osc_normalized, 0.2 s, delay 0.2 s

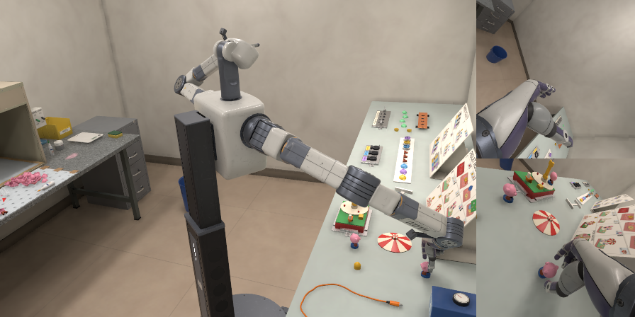R 457 -583 59, -1 0 -100, 58 81 -1, 33, tips 15 14 124, 15 80 125, 6 43 75, -10 41 66, -21 39 59. L 377 445 661, 99 10 3, 8 -93 36, 96, tips 15 12 123, 21 -106 124, 4 -106 125, -13 -107 122, -28 -104 102. Base. Camera -532 -1302 990, 37 83 -42, 89 -44 -8

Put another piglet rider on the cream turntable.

[-0.001, 0.000, -0.005, 0.000, 0.000, 0.000, 0.31, 0.000, 0.000, 0.000, 0.000, 0.000, 0.000, 0.000, 0.000, 0.000, 0.000, 0.000, 0.000, 0.000, 0.000, 0.000, 0.000, 0.000, 0.000, 0.000, 0.000, 0.000, -1.00, 0.000, 0.000, 0.000, 0.000, 0.000, 0.000, 0.000, 0.000, 0.000, 0.000, 0.000, 0.000, 0.000, 0.000, 0.000, 0.000, 0.000, 0.000]
